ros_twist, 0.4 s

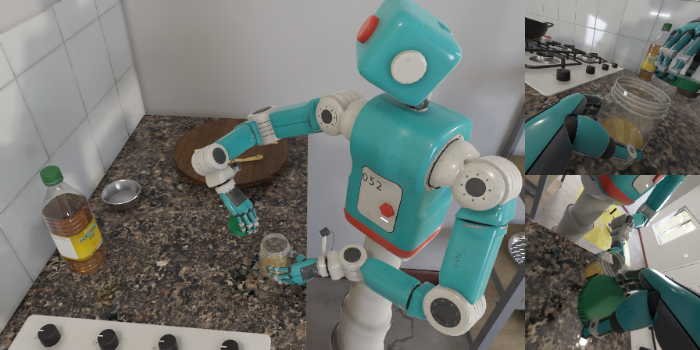R 241 -221 113, 0 0 -100, -20 98 0, 59, tips 10 -4 82, 14 64 83, 2 64 83, -9 62 80, -18 58 72. L 216 -123 47, 8 -92 -37, -100 -9 -1, 58, tips 10 4 82, 14 -64 83, 3 -64 83, -9 -61 81, -18 -59 72. Camera 610 297 748, -50 -61 -62, -77 64 -1

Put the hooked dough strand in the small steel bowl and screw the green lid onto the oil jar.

right_twist: {linear: {x: 0.050, y: 0.103, z: 0.019}, angular: {x: 0.00, y: 0.01, z: 1.02}}
right_gripper: {position: 0.044}
right_thumb: {thumb_x: 0.000, thumb_y: 0.000, thumb_z: 0.000}
right_index: {index_x: 0.000, index_y: 0.000, index_z: 0.000}
right_middle: {middle_x: 0.000, middle_y: 0.000, middle_z: 0.000}
right_ring: {ring_x: 0.000, ring_y: 0.000, ring_z: 0.000}
right_little: {little_x: 0.000, little_y: 0.000, little_z: 0.000}
left_twist: {linear: {x: 0.136, y: 0.031, z: -0.010}, angular: {x: -0.01, y: -0.03, z: 0.06}}
left_gripper: {position: 0.043}
left_thumb: {thumb_x: 0.000, thumb_y: 0.000, thumb_z: 0.000}
left_index: {index_x: 0.000, index_y: 0.000, index_z: 0.000}
left_middle: {middle_x: 0.000, middle_y: 0.000, middle_z: 0.000}
left_ring: {ring_x: 0.000, ring_y: 0.000, ring_z: 0.000}
left_little: {little_x: 0.000, little_y: 0.000, little_z: 0.000}
